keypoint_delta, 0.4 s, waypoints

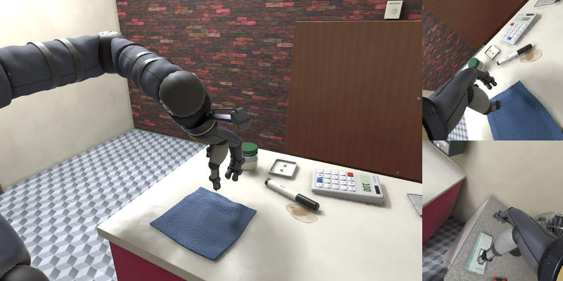R -78 137 50, 0 100 0, 86 0 -51, 96, tips 15 -12 123, 21 106 124, 4 106 125, -13 107 122, -28 104 102. L 21 319 513, -4 100 -4, -62 -5 -78, 36, tips 15 -21 125, 24 -73 126, 6 -72 125, -10 -40 66, -22 -39 59. Camera 376, -1 41 91, 100 2 0

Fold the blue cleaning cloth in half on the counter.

R500500500 L497548497498500496502501505t500501500i500500500m500500500r500500500l500500500
